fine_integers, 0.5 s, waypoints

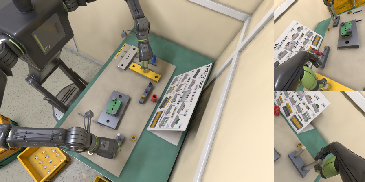R 599 -294 167, 0 0 -100, 94 34 0, 11, tips 15 33 124, 24 59 126, 7 60 125, -10 43 56, -22 42 51. L 511 204 157, -1 0 -100, -70 71 0, 40, tips 15 -19 124, 24 -74 125, 6 -75 125, -10 -40 66, -21 -39 59. Base. Camera 719 -380 972, -16 44 -88, 89 46 7
59938,-29412,16686,-17980,-25748,15,1122,1451,3328,12424,2401,5852,12570,669,6048,12509,-1020,4337,5577,-2177,4181,5073,51147,20427,15663,11931,-29012,-40,4009,1513,-1945,12440,2389,-7439,12549,603,-7471,12494,-966,-4004,6558,-2142,-3881,5940,0,0,0

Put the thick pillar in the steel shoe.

59902,-29275,18354,-17982,-25741,21,0,1743,5522,11623,2156,4773,12146,568,5051,12104,-1067,4373,5526,-2132,4179,5061,51130,20440,15658,11929,-29012,-35,4015,1521,-1956,12442,2391,-7420,12546,601,-7453,12489,-973,-4079,6485,-2119,-3882,5896,-4,0,0
